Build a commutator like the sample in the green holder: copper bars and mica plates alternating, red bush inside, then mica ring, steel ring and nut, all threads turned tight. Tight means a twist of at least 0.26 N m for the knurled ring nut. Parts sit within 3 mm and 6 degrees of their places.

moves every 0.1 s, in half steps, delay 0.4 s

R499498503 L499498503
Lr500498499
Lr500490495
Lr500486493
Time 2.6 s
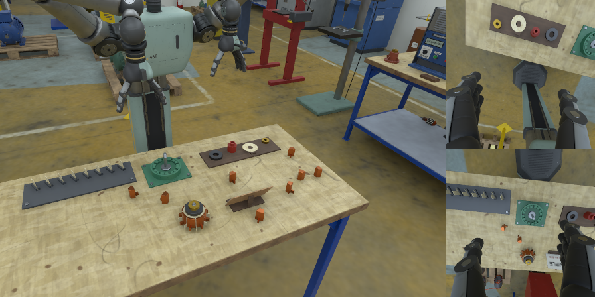C535 R435614478500600501582499558126t500425645i523574647m500574647r477574647e362528495 L508610557500600501419500442126t500576645i523426647m500426647r477426647e540524625

Lr500480489
Lr500485491
Lr500487491
Lr500491493
hold
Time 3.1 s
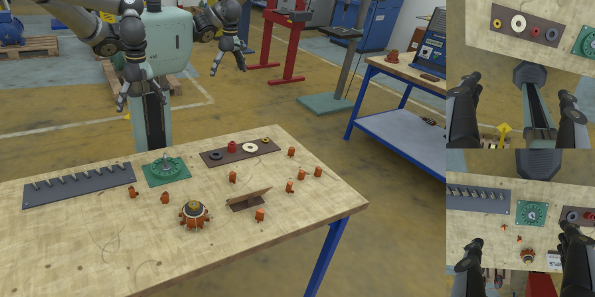C535 R435614478500600501582499558126t500425645i523574647m500574647r477574647e362528495 L508610557500600501419500442126t500576645i523426647m500426647r477412640e540524625

Lr500497497
Rr500503499
Rr500511495 Lr500499499
Rr500517491 Lr500498498
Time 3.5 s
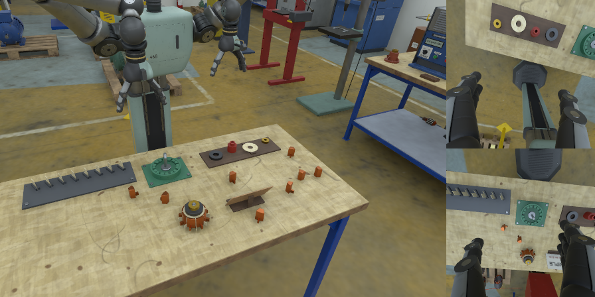C535 R435614478500600501582499558126t500425645i523574647m500574647r477574647e362528495 L508610557500600501419500442126t500576645i523426647m500426647r477399630e540524625

Rr500521487
Rr500517489 Lr500497497
Rr500511492
Rr500508494 Lr500496496
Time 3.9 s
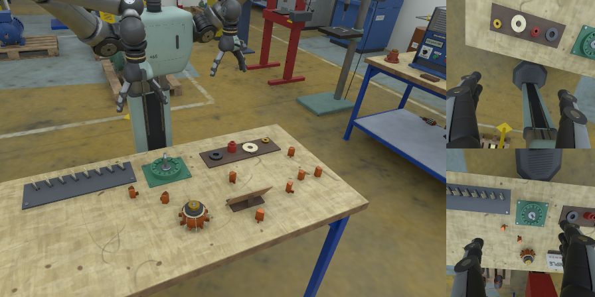C535 R435614478500600501582499558126t500425645i523574647m500574647r477583643e362528495 L508610557500600501419500442126t500576645i523426647m500426647r477400631e540524625

hold
hold
B503502495
B511507484
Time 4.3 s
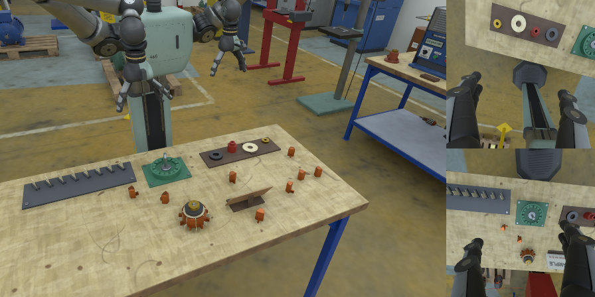C535 R435614478500600501582499558126t500424645i523574647m500574647r477600631e362528495 L508610557500600501419500442126t500576645i523426647m500426647r477400632e540524625

B522513469
B533518454
B542523442
B548526434
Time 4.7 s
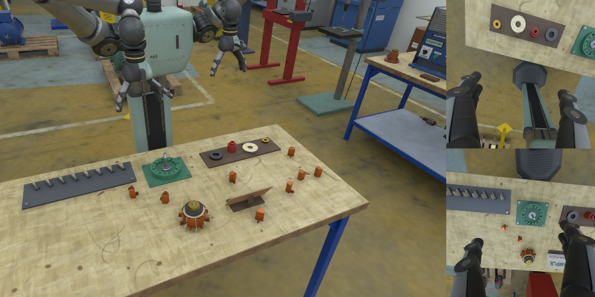C535 R434613478501600500583499556126t500424645i523574647m500574647r477603629e362528495 L509609555500600501417500444126t500576645i523426647m500426647r477400631e542524621

B551527430
B550526431
B546524435
B541521442
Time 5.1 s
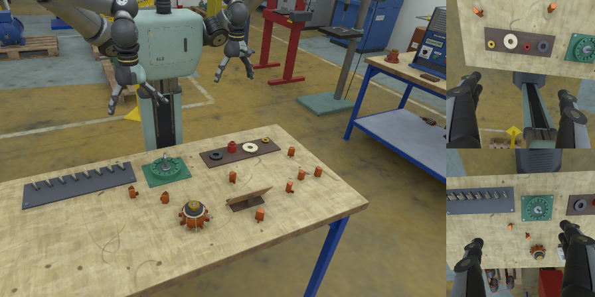C535 R430614467501600500591499542126t500424645i523574647m500574647r477603629e362528497 L517610531500600501409500458126t500576645i523426647m500426647r477400631e560524591

B532517454
B522512469
B511507484
hold
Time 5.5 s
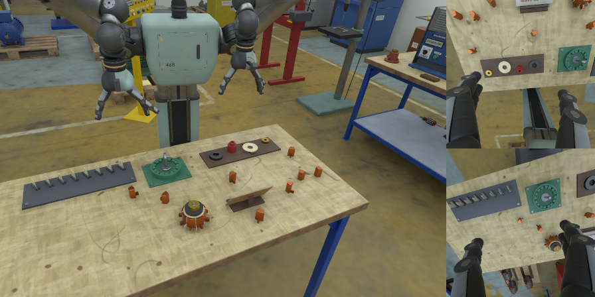C535 R423614456500600500597499523126t500424645i523574647m500574647r477603629e361528500 L520610502500600501403500476126t500576645i523426647m500426647r477400631e574524553

hold
hold
hold
hold
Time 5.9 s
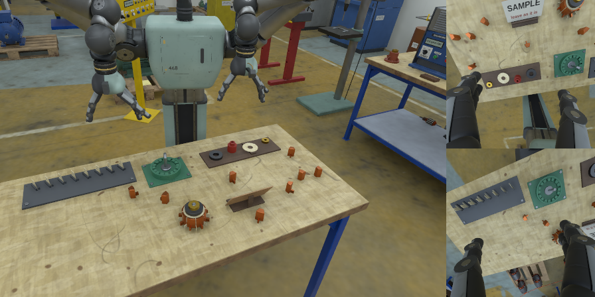C535 R420614454501600500599499517126t500424645i523574647m500574647r477603629e360528501 L520610493500600501402500482126t500576645i523426647m500426647r477400631e577524541

hold
hold
hold
hold
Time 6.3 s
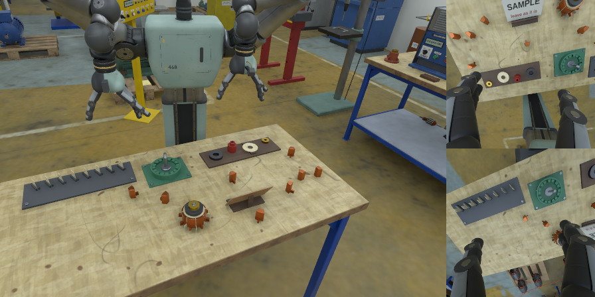C535 R420614454501600500598499517126t500424645i523574647m500574647r477603629e361528500 L520610494500600501402500482126t500576645i523426647m500426647r477400631e577524541

hold
hold
R496498500
R492496502500504500500
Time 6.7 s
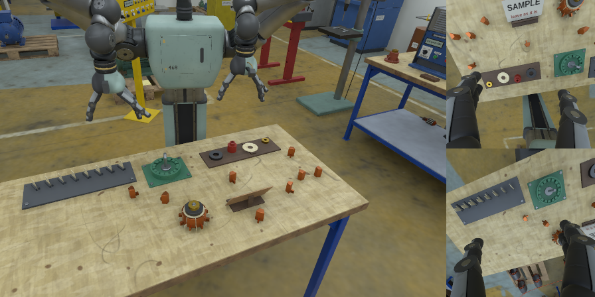C535 R420613454501600500598499517126t500424645i523574647m500574647r477603629e361528500 L520609494500600501402500482126t500576645i523426647m500426647r477400631e577524541

R486494502499506498500
R479492503499506498500
R472490502499508498500e488496517
R468490502499510498500e486494522
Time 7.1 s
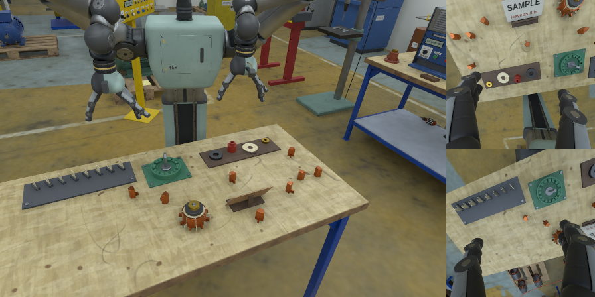C535 R419613454501600500599499516126t500424645i523574647m500574647r477603629e360528501 L520610494500600501402500482126t500576645i523426647m500426647r477400631e577524541

R466490503499512498500e480498523
R462488505498514496500e476502525
R459488507498514496500e472504529
R453490509499514494500e469506533
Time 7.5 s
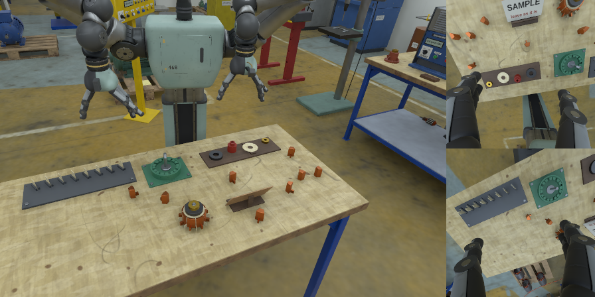C535 R413612454502600500599498510126t500424645i523574647m500574647r477603629e356528505 L520610494500600501402500482126t500576645i523426647m500426647r477400631e577524541

R452490512501516493500e468508535
R453492514501518493500e468512535
R454494515500518491500e465516537
R455498517501518488500e462520541
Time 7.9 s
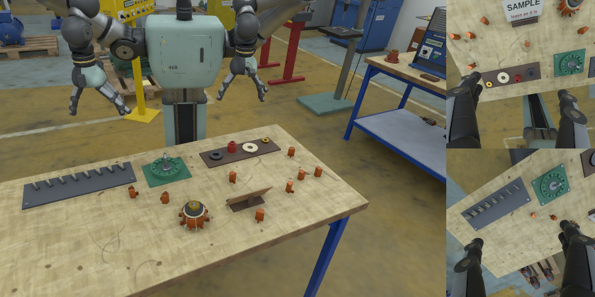C535 R404610454506600499600494500126t500424645i523574647m500574647r477603629e350529512 L520610494500600501402500482126t500576645i523426647m500426647r477400631e577524541

R457500521503518488500e463526538
R460504524504518485500e463532538
R466508525505516482500e463536538
R473512526505516482500e464542535
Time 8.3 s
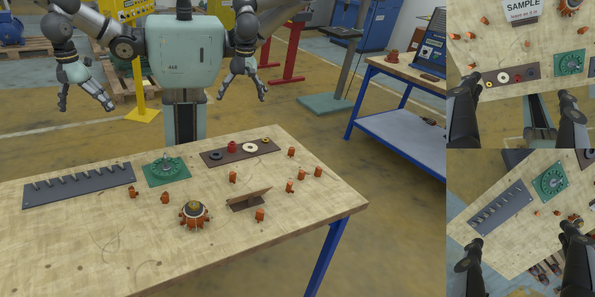C535 R394609457513599498598487486126t500424645i523574647m500574647r477603629e341533521 L520609494500600501402500482126t500576645i523426647m500426647r477400631e577524541

R480516527507514481500e466546530
R489520528507512479500e467550527
R498522528507508477500e470556521
R508524525508506476500e472560516
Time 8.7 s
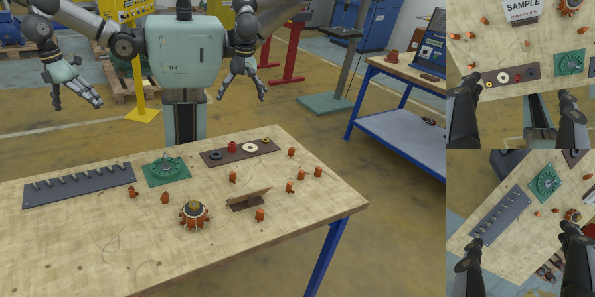C535 R386610462526597499593475473126t500424645i523574647m500574647r477603629e332542530 L519610494500600501402500482126t500576645i523426647m500426647r477400631e577524541

R517524525508504476500e476564510
R526524521508502476500e480566501
R534524519511502477500e484564494
R541522516511500477500e489566486
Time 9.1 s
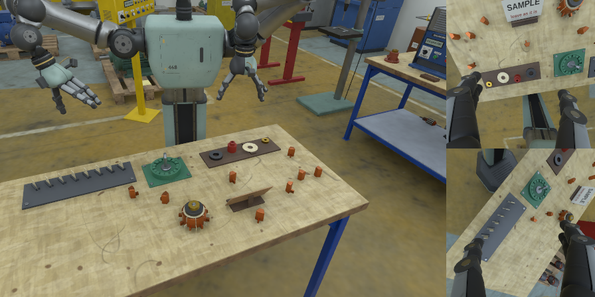C535 R385615467543590502585461465126t500424645i523574647m500574647r477603629e325555535 L519610494500600501402500482126t500576645i523426647m500426647r477400631e577524541

R547522510511500477500e494568478
R549520505513500480500e498566468
R553520499515502484500e504564458
R557518494514502487500e510560455
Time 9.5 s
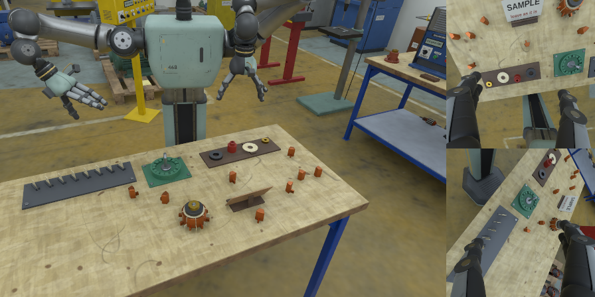C535 R392620471559581508576449460126t500424645i523574647m500574647r477603629e321570535 L519609494500600501402500482126t500576645i523426647m500426647r477400631e577524541

R560516491514504489500e512548452 Le499500498
R561512488514504493500e515536448
R564510489515502495500e521532443
R564510489515500499500e527524436
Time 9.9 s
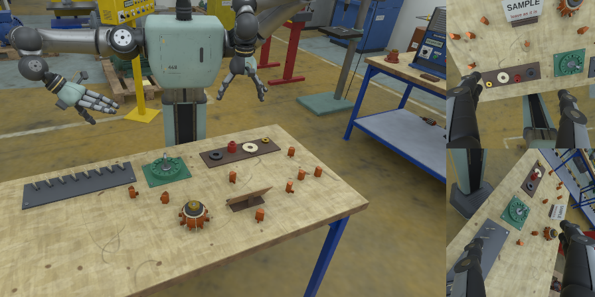C535 R404625470569571515569444454126t500424645i523574647m500574647r477603629e321583527 L519609494500600501402500482126t500576645i523426647m500426647r477400631e577524541

R565508491514500502500e529516435
R565506491512500506500e530504434
R560506495511498510500e536494436
R556506497511498513500e537482438
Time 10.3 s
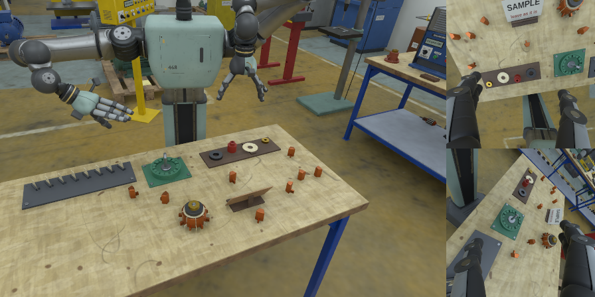C535 R417628468571566522566447446126t500424645i523574647m500574647r477603629e326590515 L519610494500600501402500482126t500576645i523426647m500426647r477400631e577524541

R554506496507500514500e537478442
R547504495506500517500e540470445
R539506494505500520500e544462448
R532506493502502521500e538458455
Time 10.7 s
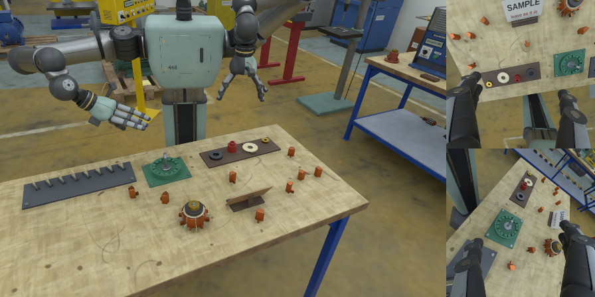C535 R430630466567568530570457442126t500424645i523574647m500574647r477603629e333589501 L520610494500600501402501482126t500576645i523426647m500426647r477400631e577524541

R525504492501504524500e538454459
R520504490499506525500e539446466
R513504489497506526500e542440471
R505502487495508527500e540442476
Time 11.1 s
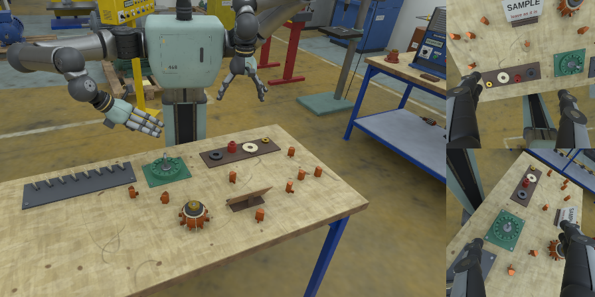C535 R439632464556576532575470441126t500424645i523574647m500574647r477603629e342581490 L520610494500600501402500482126t500576645i523426647m500426647r477400631e577524541

R498500483494510525500e536446483
R493500481492510524500e537440489
R488498479492510524500e536442492
R484494477492512524500e535444494
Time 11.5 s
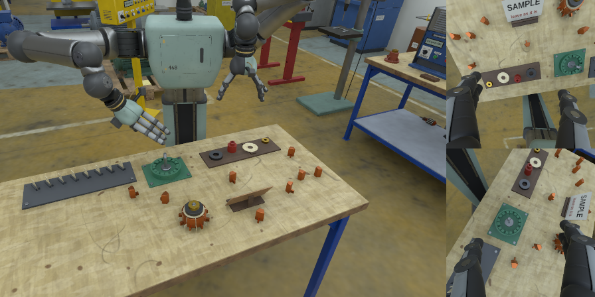C535 R442633461542586529576484437126t500424645i523574647m500574647r477603629e350569484 L520610494500600501402500482126t500576645i523426647m500426647r477400631e577524541

R482492476491512522500e533446500
R478490477488512521500e530450503
R476488478490514520500e528452507
R475486476489514519500e528454507
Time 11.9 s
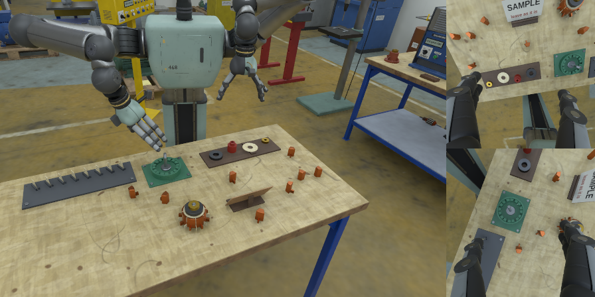C535 R439633456528594521573494432126t500424645i523574647m500574647r477603629e357556483 L520610494500600501402500482126t500576645i523426647m500426647r477400631e577524541

R473484477488512517500e524458508
R475484481490510516500e522462509
R476484483491510513500e522466509
R479484484492510511500e518472509
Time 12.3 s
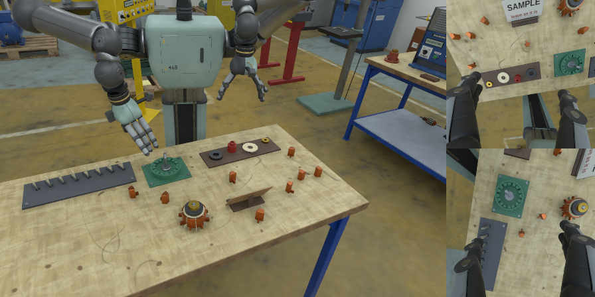C535 R434631450515598512566499425126t500424645i523574647m500574647r477603629e363546485 L520610494500600501402500482126t500576645i523426647m500426647r477400631e577524541

R480486487494508510500e517476507
R482488491494508510500e514480506
R485490492495506507500e512484506
R490492494495504504500e511488504
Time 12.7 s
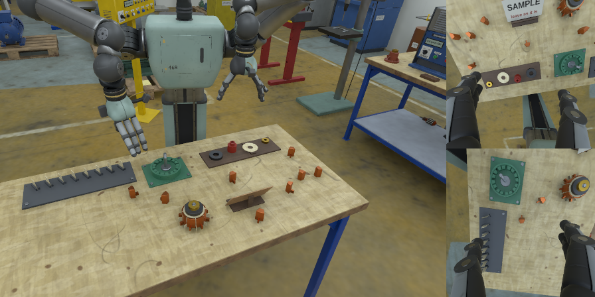C535 R428628445506600504560500420126t500424645i523574647m500574647r477603629e366538487 L520610494500600501402500482126t500576645i523426647m500426647r477400631e577524541

R494494496
R498496501498502501500
R499498503
R499498503
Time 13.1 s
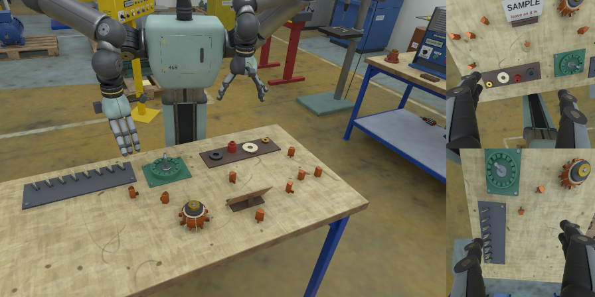C535 R425626443501600501556500417126t500424645i523574647m500574647r477603629e368535489 L520610494500600501402500482126t500576645i523426647m500426647r477400631e577524541

hold
hold
hold
hold
R500498504
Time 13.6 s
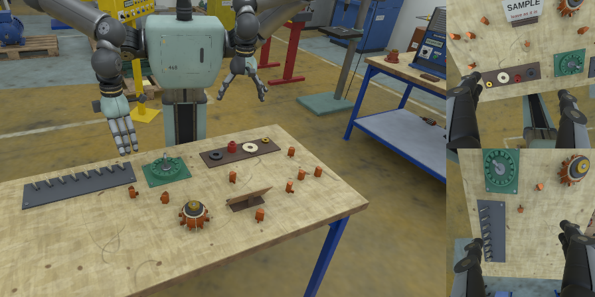C535 R425626443500600500556500417126t500424645i523574647m500574647r477603629e368534489 L520610494500600501402500482126t500576645i523426647m500426647r477400631e577524541

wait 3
R499512503t500503500i500497500m500497500 L503506492500502500500t500497500i500504500m500504500r500497498
R499534503t500507500i500493500m500493500 L508514476500504500500t500493500i500507500m500507500
R501576502t500510500i500490500m500490500 L515526453500508500500t500490500i500510500m500510500
R502614499t500511500i500490500m500490500e498566454 L520536430500514500500t500489500i500510500m500510500
R500646500t500509500i500490500m500490500e501588446 L526550407498518501500t500491500i500510500m500510500
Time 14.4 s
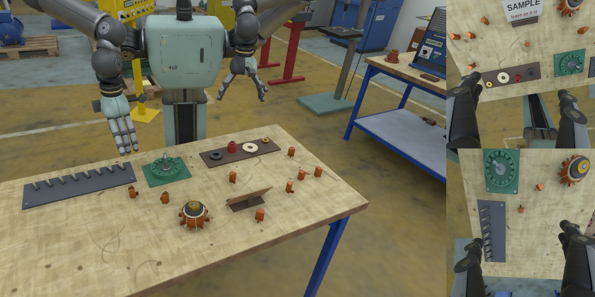C535 R425627443500600500556500417126t500425645i523573647m500573647r477603629e368535489 L520610493500600501401500483126t500575645i523427647m500427647r477400631e577524541

R500658500500498500500t500508500i500490500m500490500e509590449 L533560393497520499500t500492500i500510500m500510500
R499632503t500506500i500489500m500489500e507586459 L535566388497520499500t500494500i500511500m500511500
R500586504t500506499i500489499m500489499e496576473 L535570388497522499500t500494500i500511500m500511500e474550419
R500542504t500506499i500489499m500489499e491554486 L535588390497522499500t500494499i500511500m500511500e481578411
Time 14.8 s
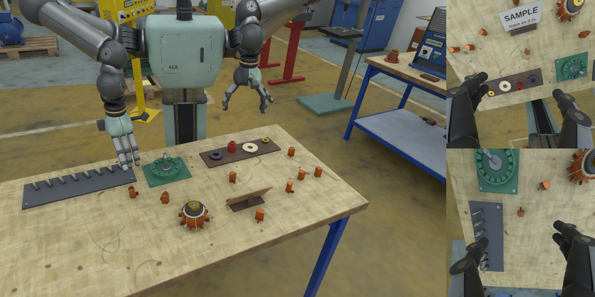C535 R425650443500600500555500417106t500437646i523561647m500561647r477603629e368548480 L524618478500600501400500492106t500563646i523440647m500440647r477398629e574527531

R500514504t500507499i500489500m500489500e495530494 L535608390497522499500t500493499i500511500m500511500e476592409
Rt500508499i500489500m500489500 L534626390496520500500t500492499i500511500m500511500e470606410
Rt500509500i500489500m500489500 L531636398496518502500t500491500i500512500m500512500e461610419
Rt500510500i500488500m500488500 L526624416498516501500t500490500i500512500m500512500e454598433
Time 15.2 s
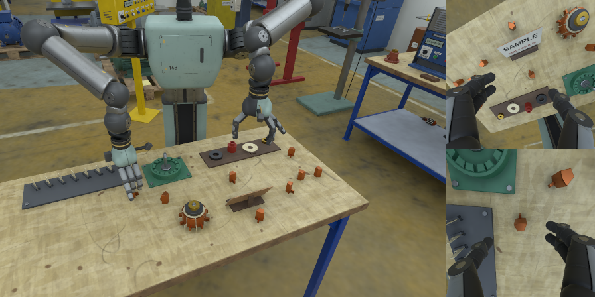C535 R425671443500600501556501417088t500443645i523549647m500549647r477603629e368561475 L531632456500600501400500507089t500557646i523451647m500451647r477397629e570534519

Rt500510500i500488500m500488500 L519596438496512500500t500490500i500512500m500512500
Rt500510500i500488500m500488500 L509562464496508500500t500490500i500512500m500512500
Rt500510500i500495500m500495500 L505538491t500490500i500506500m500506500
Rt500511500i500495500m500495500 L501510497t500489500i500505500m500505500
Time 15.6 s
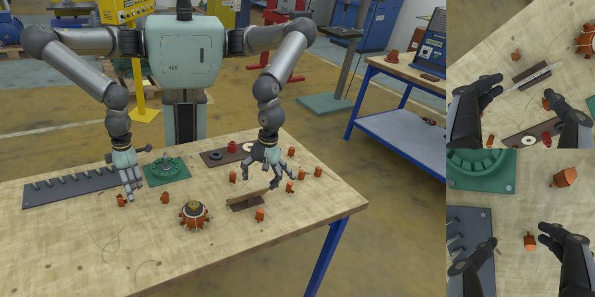C535 R425672443500600500556500417064t500453645i523535646m500535646r477603629e367565474 L539662431500600502403499523064t500547645i523466647m500466647r477397629e561560497

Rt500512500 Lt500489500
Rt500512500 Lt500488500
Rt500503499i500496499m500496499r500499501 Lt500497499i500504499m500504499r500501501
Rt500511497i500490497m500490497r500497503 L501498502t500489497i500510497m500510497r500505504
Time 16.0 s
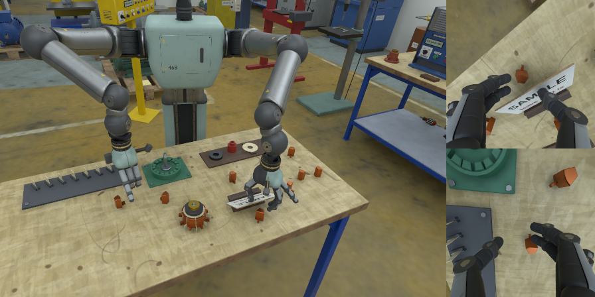C535 R425672443500600500556500417044t500464645i523525646m500525646r477603629e367565474 L541672426500600500403500526044t500537645i523476647m500476647r477397629e557567493

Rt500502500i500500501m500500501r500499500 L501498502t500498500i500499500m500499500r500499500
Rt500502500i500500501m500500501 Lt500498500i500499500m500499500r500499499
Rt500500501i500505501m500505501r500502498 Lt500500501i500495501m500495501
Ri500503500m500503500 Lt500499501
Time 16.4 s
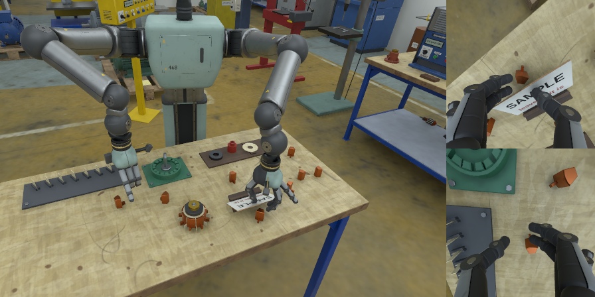C535 R425672443500600500556500417029t500473644i523520646m500520646r477602630e367565474 L540672426500600500403500526030t500528644i523481646m500481646r477399630e558567493

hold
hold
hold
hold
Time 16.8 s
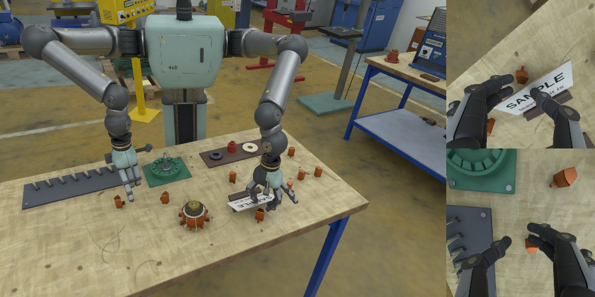C535 R425672443500600500556500417028t500475644i523521646m500521646r477603629e367565474 L541672426500600500403500526029t500525645i523479646m500479646r477398629e558567493

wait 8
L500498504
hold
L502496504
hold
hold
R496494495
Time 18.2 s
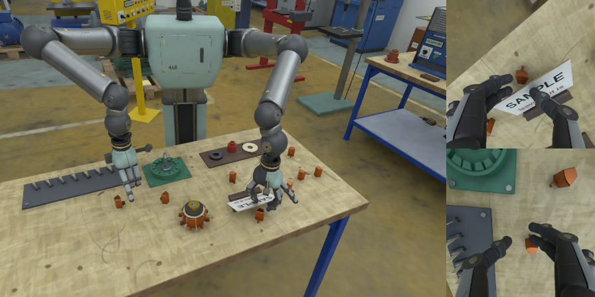C535 R425672443500600500556500417029t500476644i523522646m500522646r477603629e367565474 L540672426500600500403500526029t500524645i523478646m500478646r477398629e558566493

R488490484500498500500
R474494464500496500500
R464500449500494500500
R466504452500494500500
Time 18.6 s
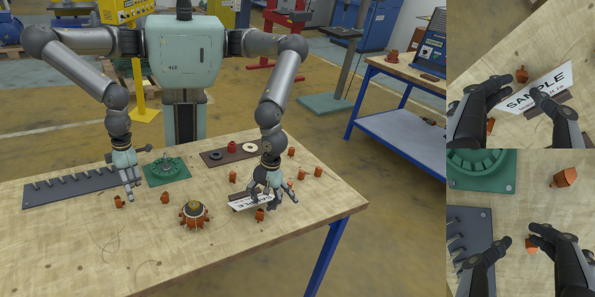C535 R425672443500600500556500417029t500476644i523522646m500522646r477603629e367564474 L541671426500600500403500526029t500524645i523478646m500478646r477398629e558566493

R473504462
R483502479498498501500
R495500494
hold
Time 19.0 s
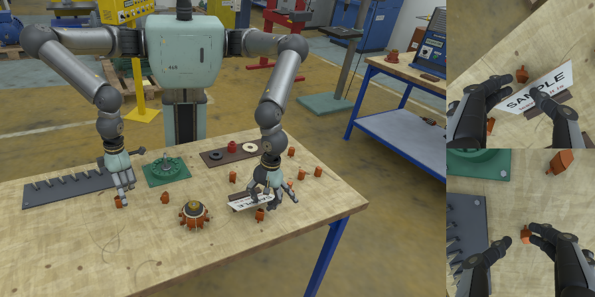C535 R419671434500600500559500419029t500476644i523522646m500522646r477603629e366565474 L541671426500600500403500526029t500524645i523478646m500478646r477398629e558566493

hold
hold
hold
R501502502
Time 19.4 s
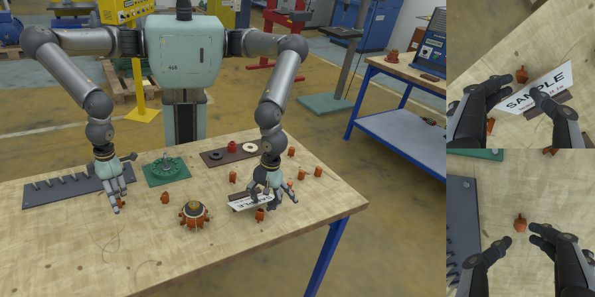C535 R416672430500600500560500420029t500476644i523522646m500522646r477603629e366566474 L541671426500600500403500526029t500524645i523478646m500478646r477398629e558566493

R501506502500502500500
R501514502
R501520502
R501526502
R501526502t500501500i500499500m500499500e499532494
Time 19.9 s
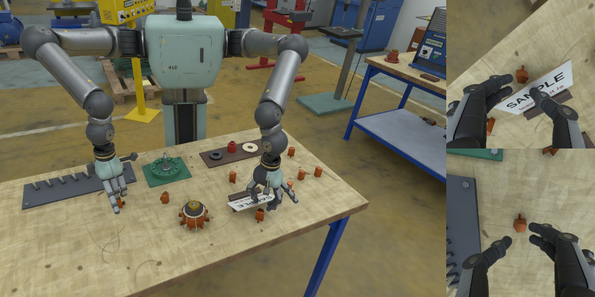C535 R416673430500600500560500420029t500476644i523522646m500522646r477603629e367566474 L541671426500600500403500526029t500524645i523478646m500478646r477398629e558566493

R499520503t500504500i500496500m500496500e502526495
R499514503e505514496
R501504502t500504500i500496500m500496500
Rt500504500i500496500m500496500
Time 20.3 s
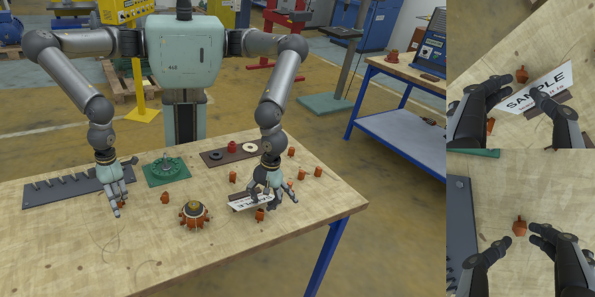C535 R416677430500600500559500419029t500476644i523522646m500522646r477603629e367570473 L541671426500600500403500526029t500524645i523478646m500478646r477398629e558566493

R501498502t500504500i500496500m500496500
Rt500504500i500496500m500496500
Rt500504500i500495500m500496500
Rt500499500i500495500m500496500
